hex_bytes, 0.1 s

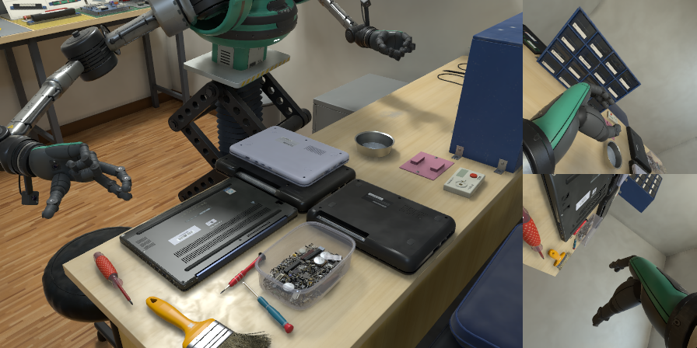R -281 408 611, 47 10 -87, 88 -1 48, 96, tips 15 -12 123, 24 106 124, 6 106 125, -10 41 66, -21 39 59. L 365 377 1314, -19 2 -98, -98 3 20, 42, tips 15 -18 124, 23 -75 126, 6 -75 125, -10 -40 66, -21 -39 60. Base. Camera 584, -1 51 86, 100 2 0

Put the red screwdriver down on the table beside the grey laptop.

done
